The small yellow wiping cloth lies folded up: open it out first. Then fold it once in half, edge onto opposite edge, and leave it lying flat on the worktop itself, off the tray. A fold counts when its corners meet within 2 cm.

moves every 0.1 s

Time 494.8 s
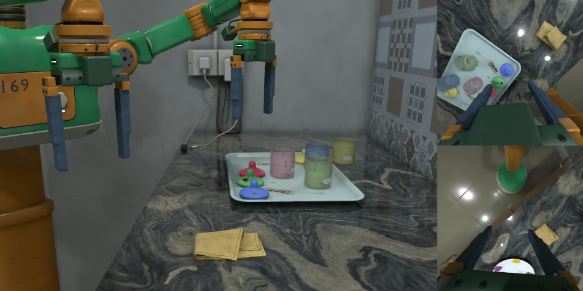C515 R457541381501600500574500568080e412491358 L517537450500600500427500432080e486490490

R498500500 L498500500
hold
L500502501499499500500
L501506503496497501500
L503511503494496503500e501513506
L504516502492496504500e501515506
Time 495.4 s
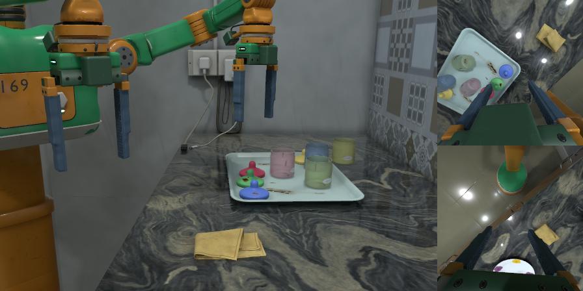C515 R456541381500600500574500568080e412491358 L518540451498600495430494429080e486493491

L503521499491496505500e502520505
L502526493490496505500e504527503
L501530486490498506500e507530498
L499531476490501506500e509534492
L496532467490505506500e512535484
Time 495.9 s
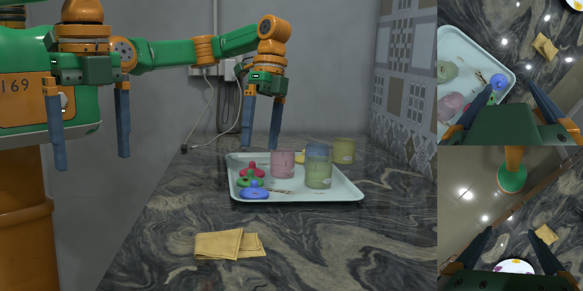C515 R457541381501600500574500568080e412491358 L519555445487596476434473430080e489508491

L494529457492509505500e513528476
L492524450494512502500e515522468
L491518445495515499500e514516463
L490511445497516496500e513508460
L492504448499517492500e511499459
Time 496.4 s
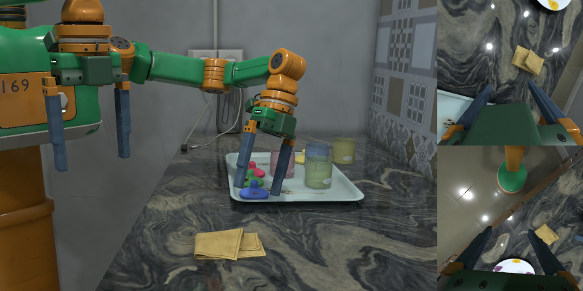C515 R457541381500600500574500568080e412491358 L516568418476593471421465450080e496519473

L494498452500517489500e508494460
L497494458501517487500e505488463
L500490465501515486500e503485467
L503488472502512486500e500485473
L504489479502509487500e499486479
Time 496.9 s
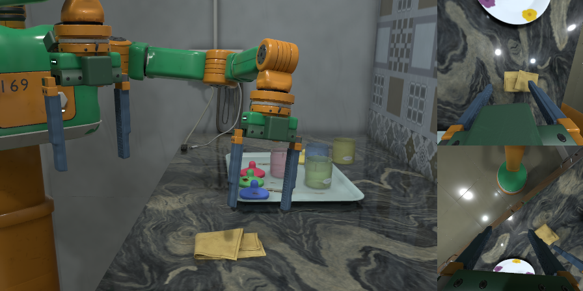C515 R457541381500600500574500568080e412491358 L516565396491598481404486476080e499513454

L503490485501507490500e499488484
L502492491500505493500e499493490
L500496496e500496494
L499499499500500499500
hold
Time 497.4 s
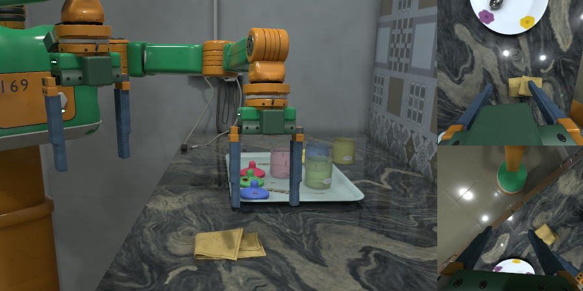C515 R457541381500600500574500568080e412491358 L518562392500598482402497483080e499509450

hold
hold
hold
L497499501
hold
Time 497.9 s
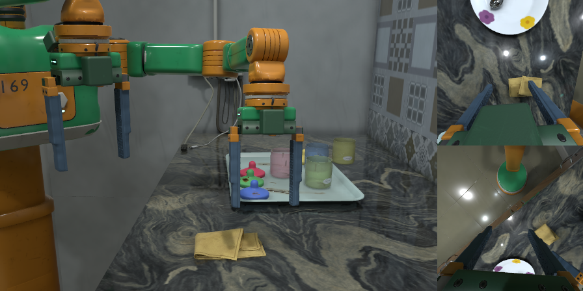C515 R457541381500600500574500568080e412491358 L517562392500598482402497483080e499509450

hold
hold
L498514500500499500460
L498529500500498500460
L499534501500498500460
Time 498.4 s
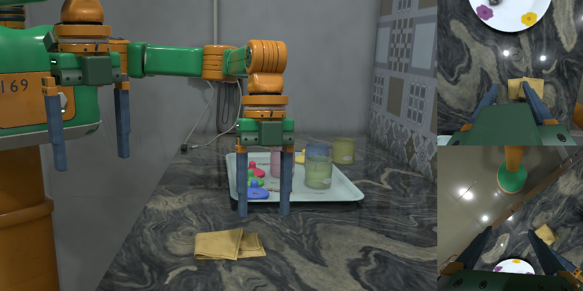C515 R456541381500600500574500568080e412491358 L517568392500598483402497481044e499512450

L499532500500498500474
L499526500
L499519500
L498510500
hold
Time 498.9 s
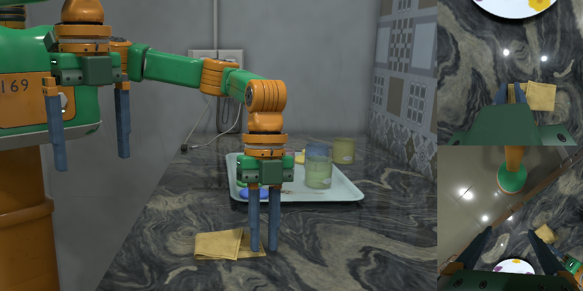C515 R457541381500600500574500568080e412491358 L518581392501599483402497480018e498518450

hold
hold
L499500501500499499500
L499501501
L499502500
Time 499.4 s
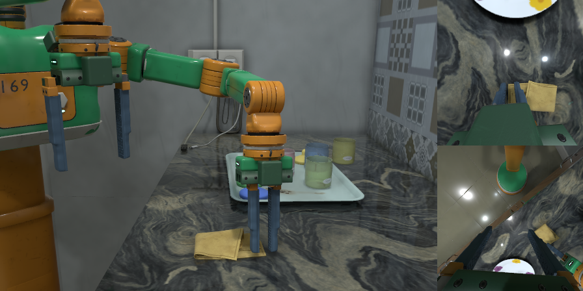C515 R457541381500600500574500568080e412491358 L518581392502598483402498479018e498518450

L498503500
L498504500
L498503501
L499502501499500500482
hold
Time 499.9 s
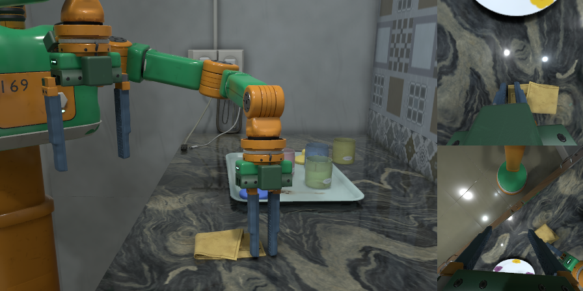C515 R457541381500600500574500568080e412491358 L518583392502598482402498479018e498519450

hold
L499502500
hold
L499503500
hold
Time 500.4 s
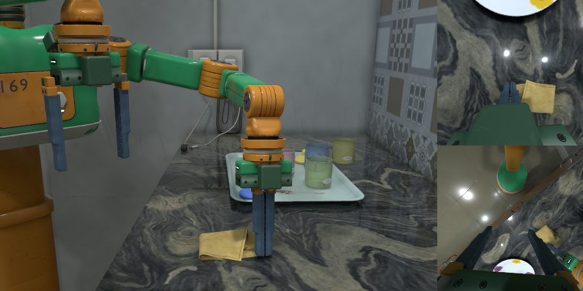C515 R456541381500600500574500568080e412491358 L517583392501598482402497479002e498519450

hold
hold
hold
hold
hold
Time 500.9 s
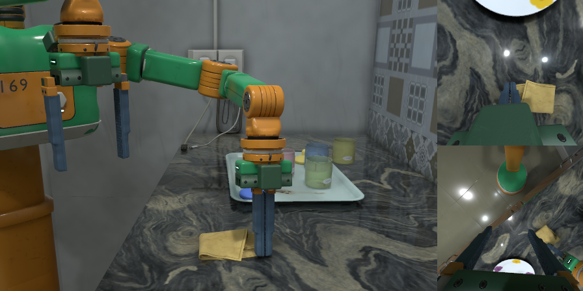C515 R456541381500600500574500568080e412491358 L517583392502598482402498479002e498519450

R496507509509508498464 L499489500
R494515518518516496500 L499473501
R492518523523520496500 L498462500
R491517524524522495500 L496458501501500500500
R494515522525523495500 L495457502
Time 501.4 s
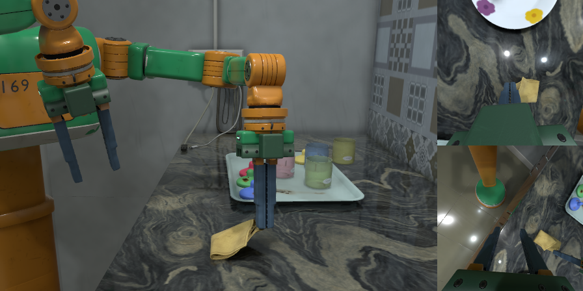C515 R454548389511595529588477541044e403501349 L518568392502598482402498479002e499513451

R498513520526523495500 L494457503
R501512518526522495500 L493457503
R503510515525522495500 L491459504501501500500
R506509512525523496500 L488463506501504500500
R508509509525523496500 L485466507502507500500
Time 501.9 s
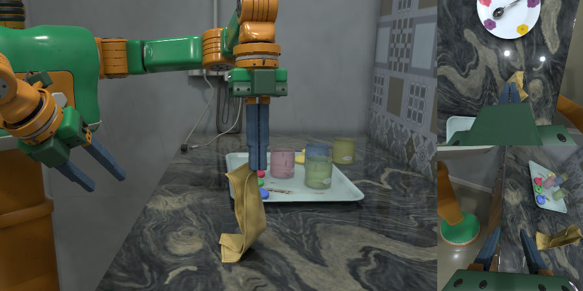C515 R456555398538571559592463485044e386518343 L514546393501598482402498481002e499504450

R509508506525522495500 L483471509503513501500
R511506503525523494500 L480475510504519502500e496482498
R513506500525523495500 L477477511505521502500e495479499
R513506499525523495500 L476478512505521502500e495480499
R514506498525523495500 L475479513504521502500e495481499
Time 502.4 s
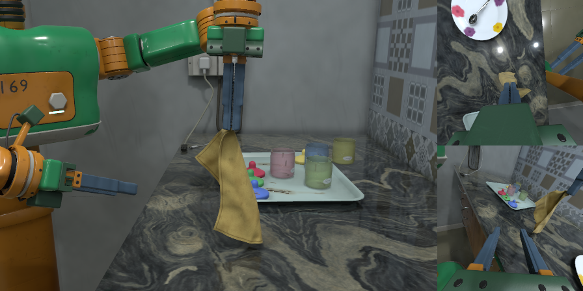C515 R462559399570536562571475434044e372532348 L503532398495599490401496512002e497494450

R514505498524523495500 L476480513504521503500e494481499
R514505497522521495500 L478482512504519503500e494484497
R511505497519518496500 L481485510504516502500e494486497
R505503499511510498500 L488492506503509501500e496492496
R501501500 Le498497498
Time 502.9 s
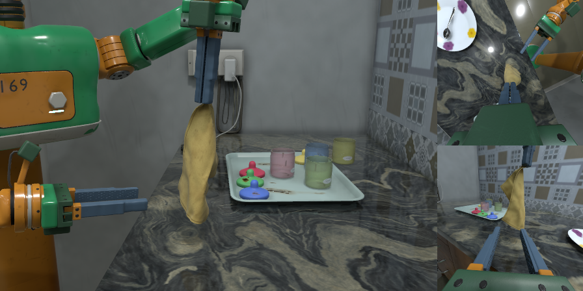C515 R469562398589510544544500410044e366548360 L494524403490600499409492541002e494486450

R500500500500501500500 L499500500500501500500
hold
hold
hold
hold
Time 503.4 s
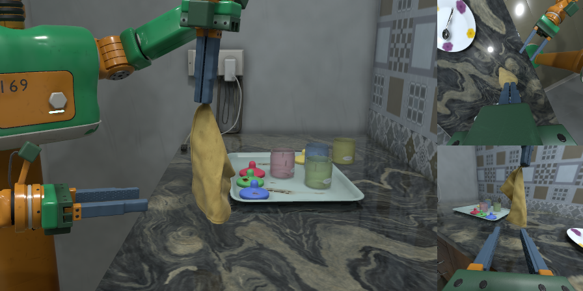C515 R469562398590510543543500410044e366548360 L494524403490600499409492541002e494486450

R498499501
R498499501
hold
hold
hold
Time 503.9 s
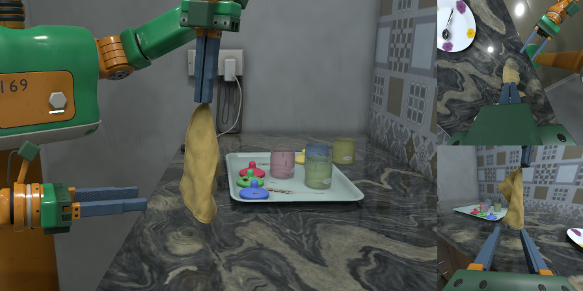C515 R468562398590510543543500410044e366548360 L494524403490600499409492541002e494486450

hold
hold
hold
hold
hold
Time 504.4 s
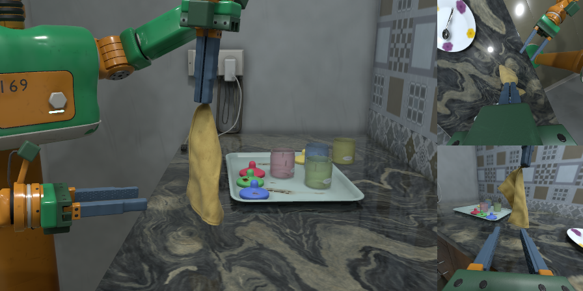C515 R468562398590510543543500410044e366548360 L494524403490600499409492541002e494486450

hold
hold
hold
hold
hold
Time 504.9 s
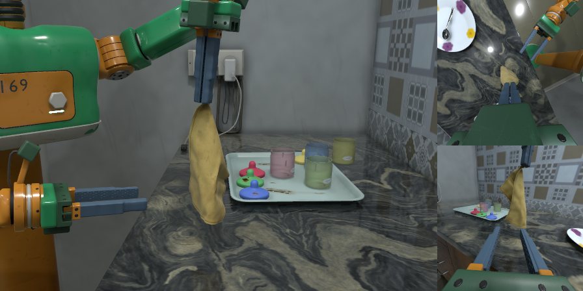C515 R468562398590510543543500410044e366548360 L494524403490600499409492541002e494486450

hold
hold
hold
hold
hold
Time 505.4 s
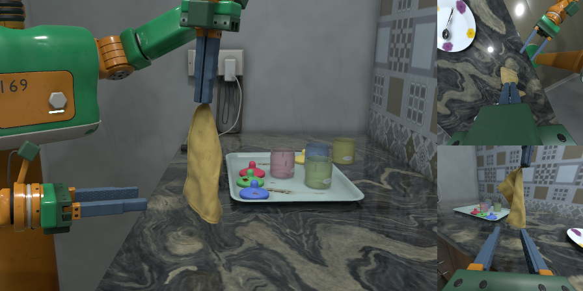C515 R468562398590510543543500410044e366548360 L494524403490600499409492541002e494486450

hold
hold
hold
hold
hold
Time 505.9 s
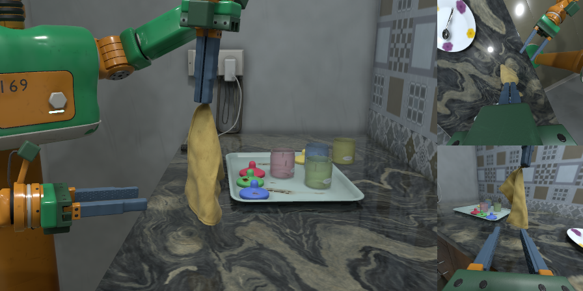C515 R468562398590510543543500410044e366548360 L494524403490600499409492541002e494486450

hold
hold
hold
hold
hold
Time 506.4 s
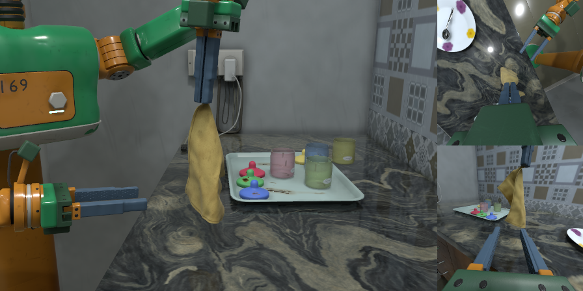C515 R468562398590510543543500410044e366548360 L494524403490600499409492541002e494486450

hold
hold
hold
hold
hold
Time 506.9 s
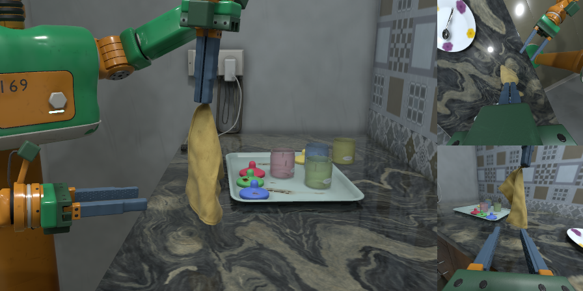C515 R468562398590510543543500410044e366548360 L494524403490600499409492541002e494486450

hold
hold
hold
hold
hold
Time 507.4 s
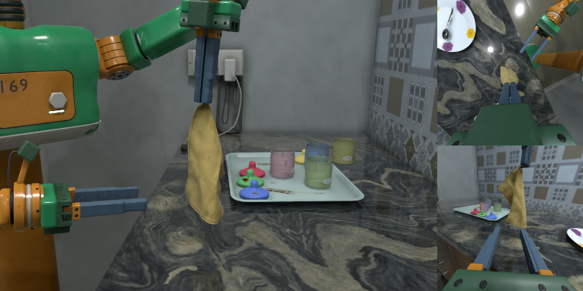C515 R468562398590510543543500410044e366548360 L494524403490600499409492541002e494486450

hold
hold
L498500500501486501500e497494502
L498500500503471501500e495488504
L499499501504466500500
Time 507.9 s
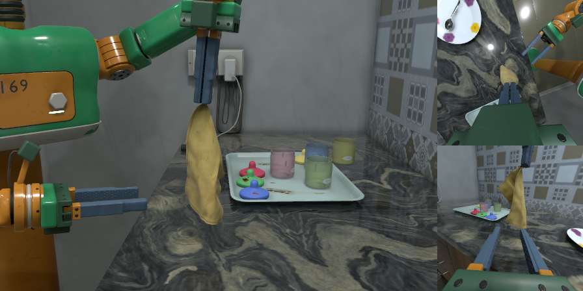C515 R468562398590510543543500410044e366548360 L494524403490599499403490521002e493484451

L499500501504466500500
L499500501503466500500
L499500501503466501500e497495501
L499500501503466501500
L499500501504466500500
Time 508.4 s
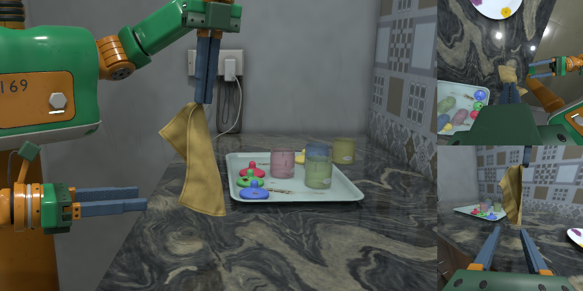C515 R468562398590510543543500410044e366548360 L494524403490599498410490458002e492481452

L498500501504466500500
L498499500503469501500
L499499500502480501500
L499500501501493500500
hold
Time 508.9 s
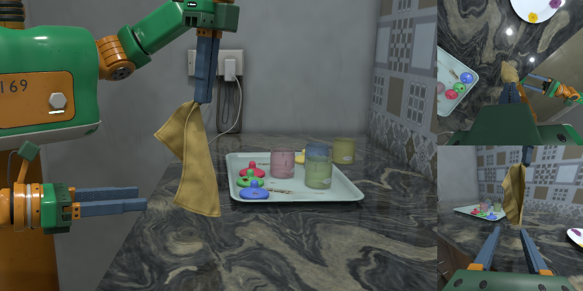C515 R468562398590510543543500410044e366548360 L494524403489599499436492424001e491480452

hold
hold
hold
hold
hold
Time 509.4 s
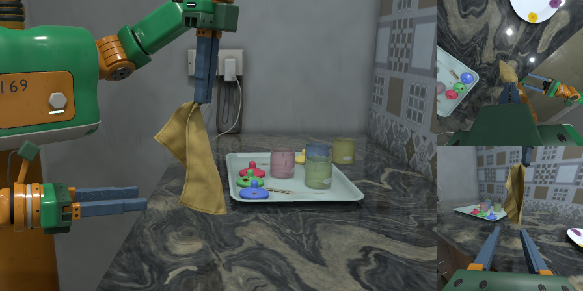C515 R468562398590510543543500410044e366548360 L494524403490599499436492424001e491480452

hold
hold
hold
hold
hold
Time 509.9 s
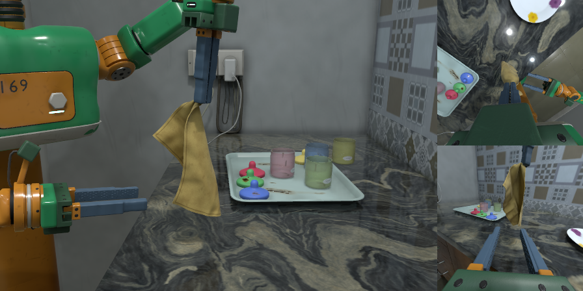C515 R468562398590510543543500410044e366548360 L494524403490599499436492424001e491480452

hold
hold
hold
hold
hold
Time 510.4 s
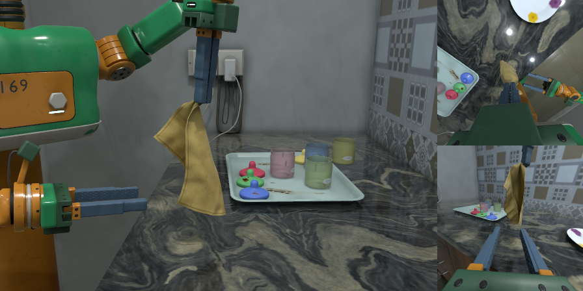C515 R468562398590510543543500410044e366548360 L494524403490599499436492424001e491480452

hold
hold
hold
hold
hold
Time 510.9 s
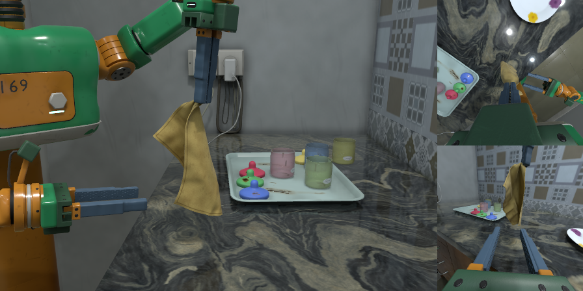C515 R468562398590510543543500410044e366548360 L494524403490599499436492424001e491480452

hold
hold
hold
hold
hold
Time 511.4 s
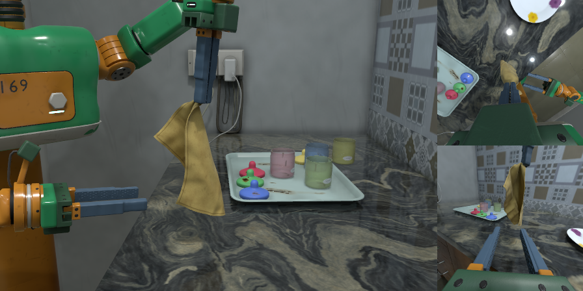C515 R468562398590510543543500410044e366548360 L494524403490599499436492424001e491480452

hold
hold
hold
hold
hold
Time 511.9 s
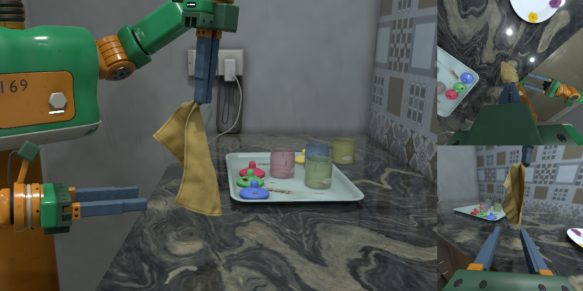C515 R468562398590510543543500410044e366548360 L494524403490599499436492424001e491480452

R505499501500506500500
R510499501501512500500
R510500498500515500500
R510501498499516501500
R510501499499516501500
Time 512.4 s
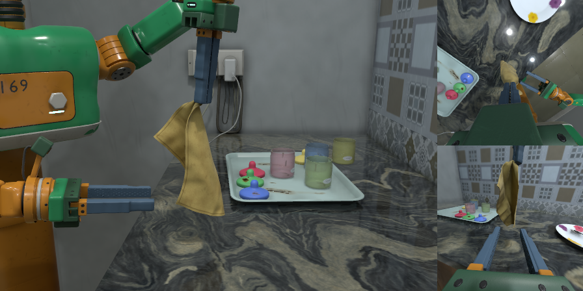C515 R473561398597510524524500403044e375544355 L494524403490599499436492424001e491480452

R511501500500514500500
R517502500500508500500
R522502501500503500500
R521502501
R515501501
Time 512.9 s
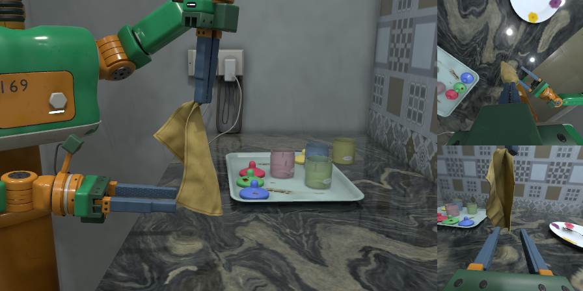C515 R483563398599510510510500401044e386549360 L494524403490599499436492424001e491480452

R507500501
hold
hold
R499500500500500500460
R499500500500500500460
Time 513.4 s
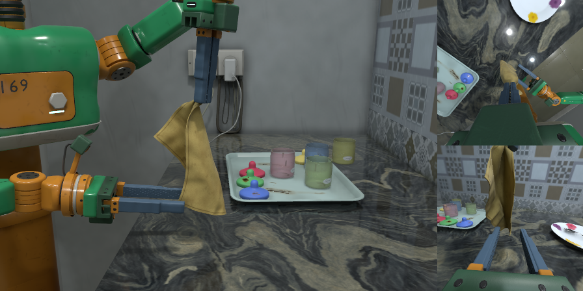C515 R486563399599510510511500401042e388549360 L494524403490599499436492424001e491480452

R499500500500500500460
R499500500500500500479
hold
hold
hold
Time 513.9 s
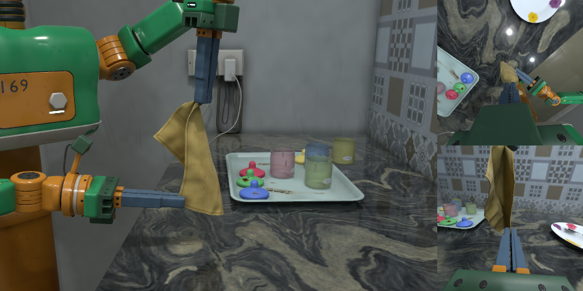C515 R486563398599510510511500401001e388549360 L494524403490599499436492424001e491480452

hold
hold
hold
R498500499
hold
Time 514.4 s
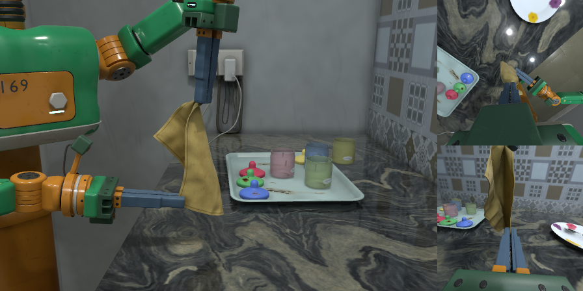C515 R486563398599510510511500401001e388549360 L494524403490599499436492424001e491480452

hold
hold
hold
hold
R493496502498493508500 L505502503500505499500
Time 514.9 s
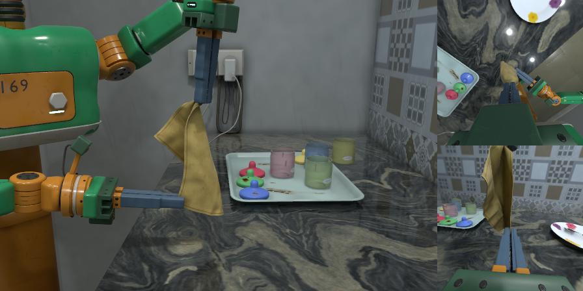C515 R486563398599510510511500401001e388549360 L494524403490599499436492424001e491480452

R486492503496487515500 L512505506499511498500
R482491504495485519500 L516507507499513498500
R482490504495486521500 L516509508500514497500
R481489505493491523500 L516513509500515497500e504506505
R481487506492496524500 L515517509499516497500e504507508
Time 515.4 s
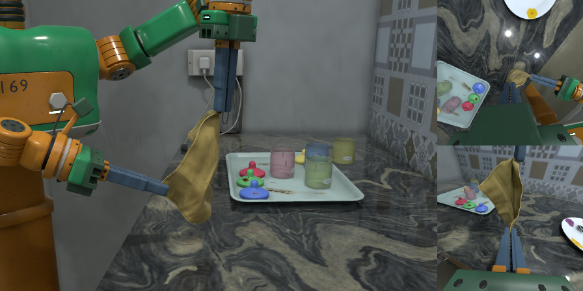C515 R478557400585544528532499405001e395519346 L502529407493600500419494442002e493484454

R483488506492501525500 L513520509499517497500
R486488505492504525500 L512523509499517497500
R488488505492506525500 L509527507499516497500
R491488506493508523500 L506528506499516497500
R493489506495508521500 L504526505500514497500
